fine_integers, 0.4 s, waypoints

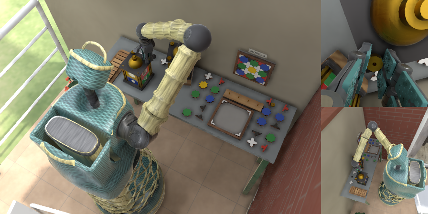R 554 46 181, 0 0 -100, 58 82 0, 21. Base. Camera -401 -694 1678, 40 29 -87, 49 -87 -6
55375,4600,18140,-9526,-29892,-38,2076,0,0,0

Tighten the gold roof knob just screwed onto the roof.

55477,4519,18179,-21658,-22761,62,1634,2,3,1
